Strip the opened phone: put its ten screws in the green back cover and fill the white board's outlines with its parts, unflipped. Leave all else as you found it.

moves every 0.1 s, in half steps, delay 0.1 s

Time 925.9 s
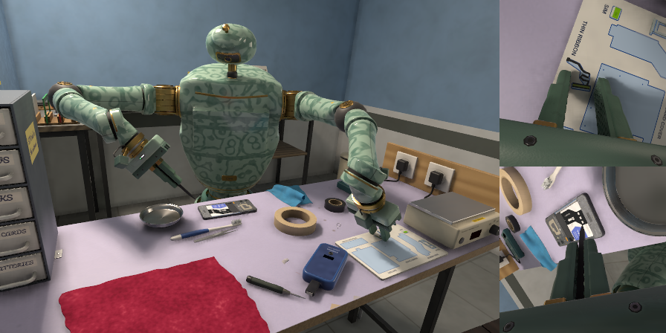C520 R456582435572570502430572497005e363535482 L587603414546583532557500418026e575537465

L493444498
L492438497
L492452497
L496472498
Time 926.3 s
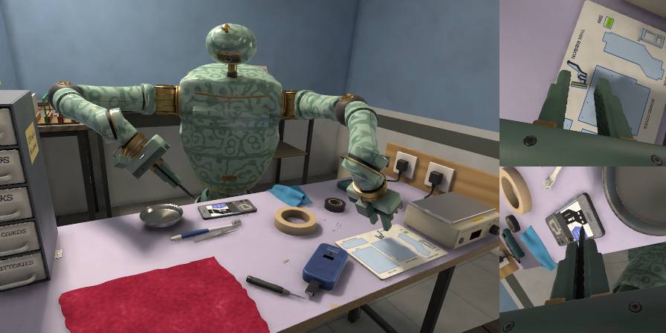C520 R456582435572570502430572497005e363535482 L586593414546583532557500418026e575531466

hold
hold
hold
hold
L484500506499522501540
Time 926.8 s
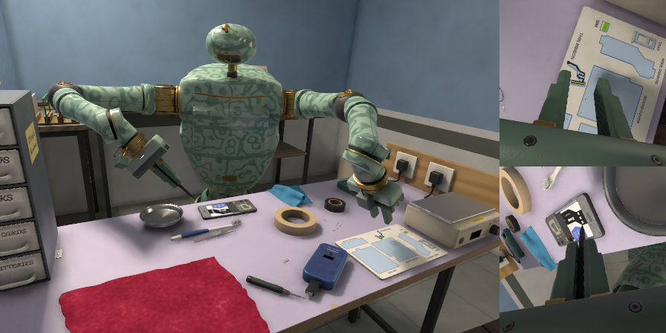C520 R456582435572570502430572497005e363535482 L585590413546583532557500418026e574529466

L463500512497546503540
L448496517498562504540
L438498521500574506522
L434500522500578506500
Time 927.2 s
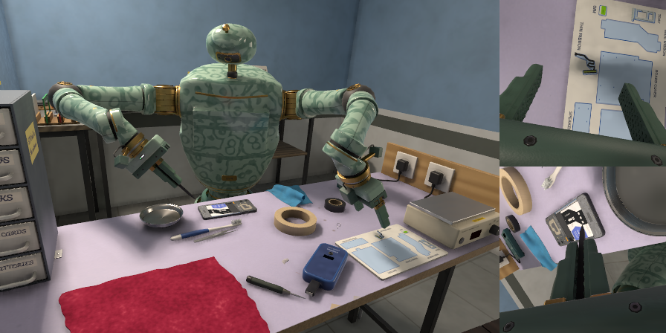C520 R456582435572570502430572497005e363535482 L579590416552584516530500405080e581524470

L431500522500580506500
L430500524501580507500
L428500525503580506500
L428500525503580506500
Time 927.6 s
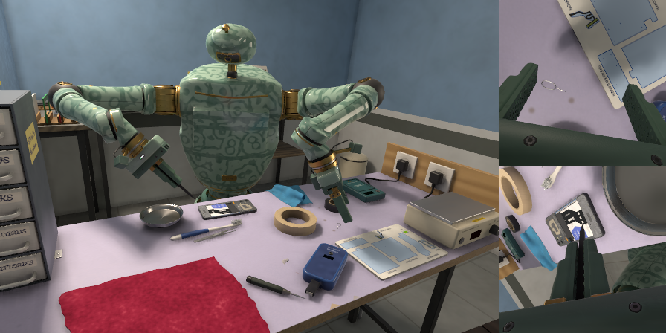C520 R456582435572570503430572497005e363535482 L564590421549586485470500404088e589521476

R501500501 L428500525504578504500
R508502503500498500500 L427500526504578504500
R517504506500496500500 L425502528506580503500
R524504508500494500500 L425502530506580503500
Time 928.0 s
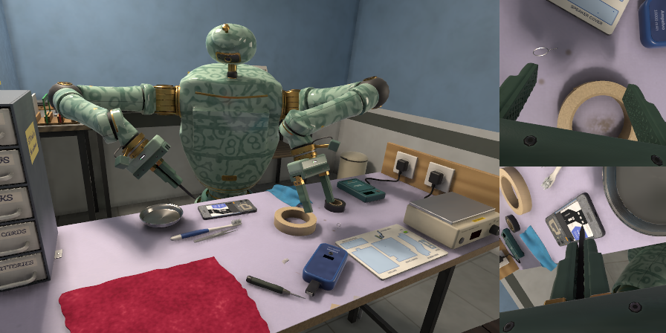C520 R456583435572570503430572497005e363536481 L548590426529588463421500438088e594520480

R528506510500492500500 L423502532507580502500
R534510510500492500500 L423500532507580502500e508502506
R538512512500492500500 L425502533506580500500e501502501
R539510513500490500500 L426500535506580500500e499502499
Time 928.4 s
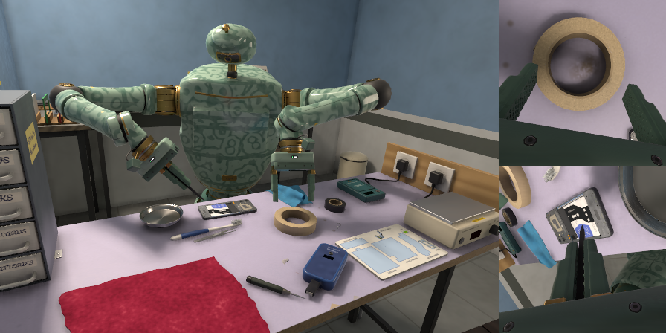C520 R463584437571570507431572494005e367536477 L532591433503590457400500495088e596521481

R539510513500490500500 L426500535507580499500e493502493
R538510512500490500500 L428500536506580497500e486500488
R534508510500492500500 L429502538504580496500
R527506508499494499500 L430508536504578496500
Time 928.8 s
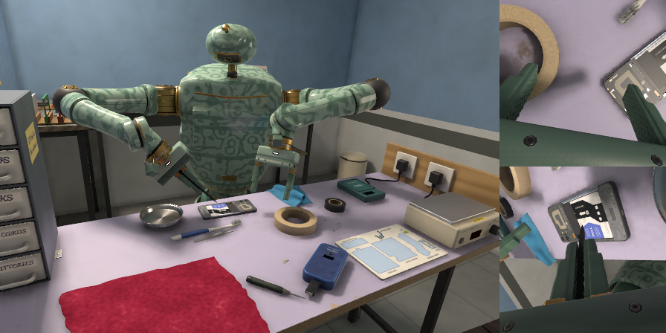C520 R471587439571570512431572488005e373537471 L516591441480592467415500553088e594521480

R521504508499494499500 L438516532504574496500
R515504505 L455528522503558497500
R513502505500498500500 L471534513503540497500
L487522506501520499500
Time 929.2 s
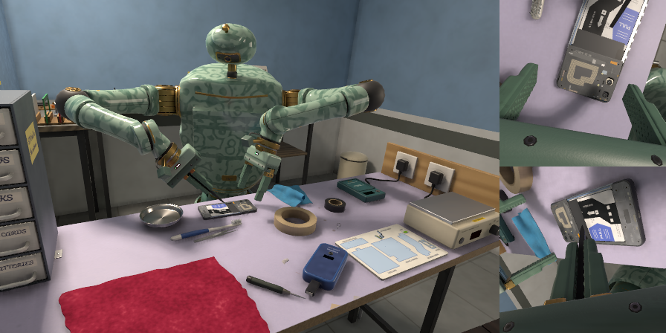C520 R476588441570569515432572485005e376538468 L503594448469594483454500589088e588523474

R501498501
hold
hold
R500508503 L500500500500500500500
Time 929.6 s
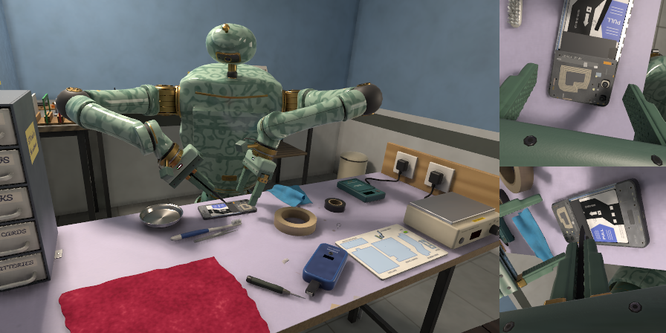C520 R477588441570569515432572485005e377538467 L501597449468594487462500593088e587524473

R498516504500502500500
R498512504
hold
hold
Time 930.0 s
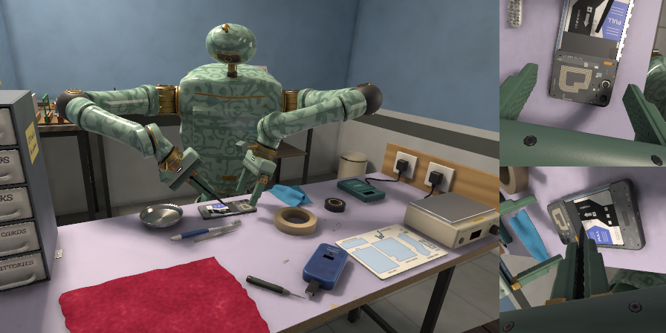C520 R477591441570569515432572486005e377539468 L501597449468594487462500593088e586525473

hold
R500502500
R500504500
R500506503
R500506503
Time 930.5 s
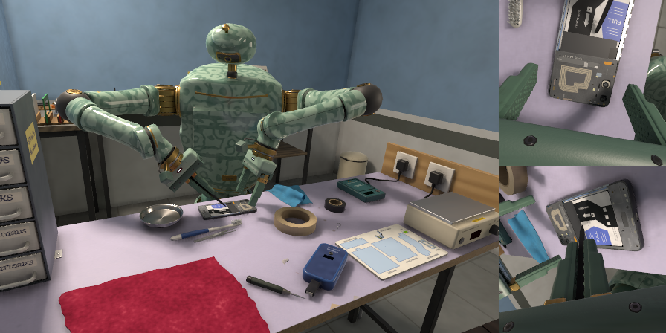C520 R477591441570569515432572486005e377539468 L501597449468594487462500593088e586524473

R499506501
R500498500
hold
hold
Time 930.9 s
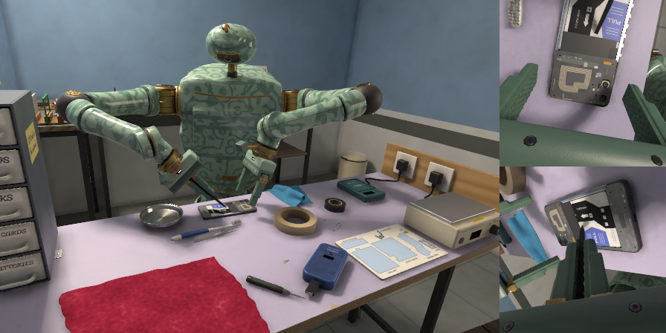C520 R477592441571569515432572486005e376540468 L501597449468594487462500593088e586524473

R500498503
hold
hold
R503498500
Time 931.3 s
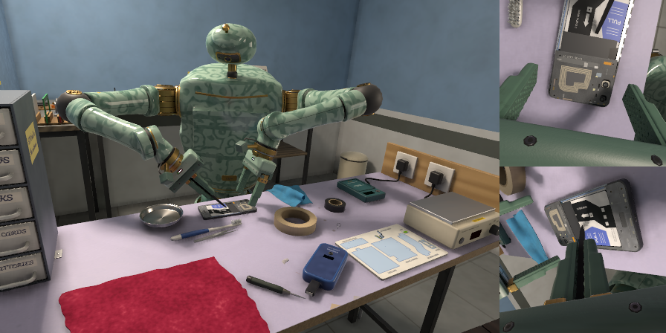C520 R477592441570570515432572486005e377539468 L501597449468594487462500593088e586524473

R506498500
R507498502
R508498503
R510498505
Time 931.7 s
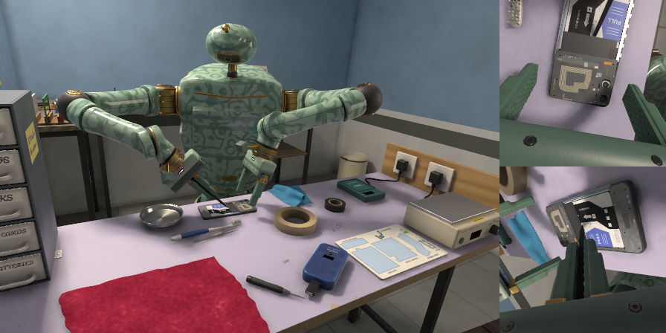C520 R478592441570569515432572486005e377539467 L501597449468594487462500593088e586524473

R507500505
R507500505
R507498505
R506498503
